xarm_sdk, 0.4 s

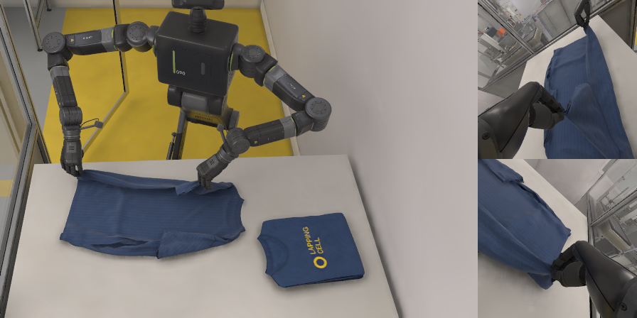R 448 -330 877, 3 1 -100, 95 32 4, 0, tips 14 42 124, 23 53 126, 2 52 126, -13 47 121, -27 49 110. L 417 168 968, 0 0 -100, -64 77 0, 0, tips 14 -40 125, 21 -50 125, 6 -45 124, -13 -47 121, -28 -49 109. Base. Camera 1545 453 2465, -64 -10 -76, -24 97 8
right.set_servo_cartesian([447.9, -330.2, 877.2, 177.9, 0.0, 108.8])
right.set_gripper_position(0)
right.move_thumb(14.5, 42.4, 124.5)
right.move_index(23.1, 52.5, 126.1)
right.move_middle(2.1, 51.9, 126.0)
right.move_ring(-12.5, 47.2, 121.2)
right.move_little(-27.2, 49.0, 109.6)
left.set_servo_cartesian([417.3, 168.4, 968.3, -179.9, -0.2, -140.1])
left.set_gripper_position(0)
left.move_thumb(14.1, -39.7, 124.7)
left.move_index(21.2, -49.8, 125.5)
left.move_middle(5.6, -44.9, 124.1)
left.move_ring(-12.5, -46.8, 121.4)
left.move_little(-27.6, -48.8, 109.3)
base.move(0.0, 0.0, 0.0)

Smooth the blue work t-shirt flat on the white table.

right.set_servo_cartesian([466.8, -326.6, 868.9, 177.9, 0.2, 107.6])
right.move_thumb(19.3, 76.4, 106.4)
right.move_index(18.8, 32.6, 116.8)
right.move_middle(4.5, 41.4, 120.5)
right.move_ring(-12.5, 47.5, 121.6)
right.move_little(-27.1, 49.4, 109.5)
left.set_servo_cartesian([454.1, 178.7, 934.8, -179.7, 0.2, -131.2])
left.set_gripper_position(2)
left.move_thumb(19.2, -74.7, 106.6)
left.move_index(18.7, -28.5, 115.4)
left.move_middle(4.9, -37.9, 120.2)
left.move_ring(-12.5, -46.6, 121.1)
left.move_little(-27.6, -49.5, 109.3)
base.move(-0.1, 0.1, 0.0)
